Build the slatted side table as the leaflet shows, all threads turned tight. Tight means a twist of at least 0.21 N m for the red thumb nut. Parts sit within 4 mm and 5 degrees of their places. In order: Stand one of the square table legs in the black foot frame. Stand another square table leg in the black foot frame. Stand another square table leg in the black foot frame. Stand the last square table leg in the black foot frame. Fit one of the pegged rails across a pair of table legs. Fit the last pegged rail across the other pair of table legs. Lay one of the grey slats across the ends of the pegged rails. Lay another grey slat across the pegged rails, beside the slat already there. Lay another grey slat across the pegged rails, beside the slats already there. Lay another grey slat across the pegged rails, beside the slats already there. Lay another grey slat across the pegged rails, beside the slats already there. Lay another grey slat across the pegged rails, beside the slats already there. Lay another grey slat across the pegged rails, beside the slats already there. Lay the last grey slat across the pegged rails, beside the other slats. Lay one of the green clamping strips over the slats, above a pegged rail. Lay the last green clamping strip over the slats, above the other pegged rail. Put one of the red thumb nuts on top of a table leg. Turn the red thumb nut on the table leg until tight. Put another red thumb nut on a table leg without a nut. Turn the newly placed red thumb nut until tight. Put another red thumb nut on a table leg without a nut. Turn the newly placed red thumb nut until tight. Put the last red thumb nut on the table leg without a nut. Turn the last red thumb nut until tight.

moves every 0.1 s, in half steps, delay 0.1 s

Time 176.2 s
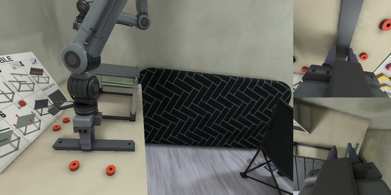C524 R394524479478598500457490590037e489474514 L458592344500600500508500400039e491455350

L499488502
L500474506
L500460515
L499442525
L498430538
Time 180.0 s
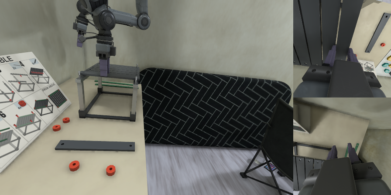C524 R394524479478598500457490590037e489474514 L457544402500600500506500400039e477436341

hold
hold
L500500500500500500510
L500500500500500500509
hold
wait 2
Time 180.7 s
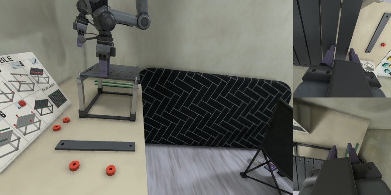C524 R394524479478598500457490590037e489474514 L457544402500600500505500400049e477436341

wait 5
L498496499
L499490497500500500506
L500486485
L500486468
L499488444
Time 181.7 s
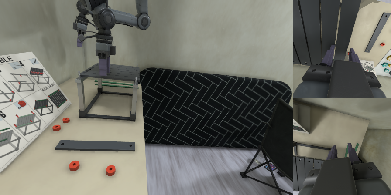C524 R394524479478598500457490590037e489474514 L457543401500600500506500400048e478435340

L497492426
L498506411500498500500
L498522407
L497540409
L497554415e524500484
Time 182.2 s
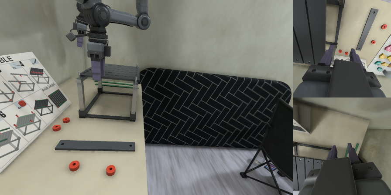C524 R394524479478598500457490590037e489474514 L456543380500600500506500400054e486429328

L499564420500498500500
L497570421
L498574424
L499572426
L498564435500498500500
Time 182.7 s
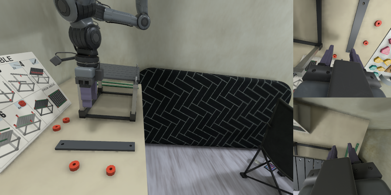C524 R394524479478598500457490590037e489474514 L455561357500600500507500400054e491433327

L499554444
L498538461
L499524476
L498510488
hold
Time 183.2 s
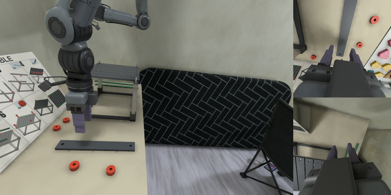C524 R394524479478598500457490590037e489474514 L455574344500600500508500400054e491440332

hold
L500500500
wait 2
L504510501
L506524500
L512542503
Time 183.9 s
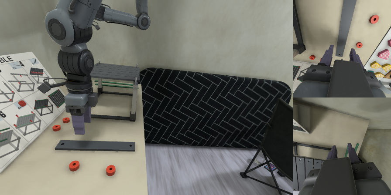C524 R394524479478598500457490590037e489474514 L455575344500600500508500400054e491441333

L514556501
L516560502
L513556501
L509544499
L504530501
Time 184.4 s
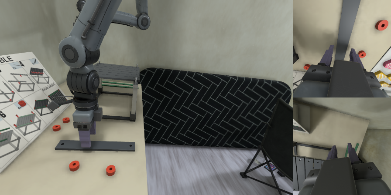C524 R394524479478598500457490590037e489474514 L459590344500600500508500400054e492452345

L500518500
L498510499
L501506498
L500502500
hold
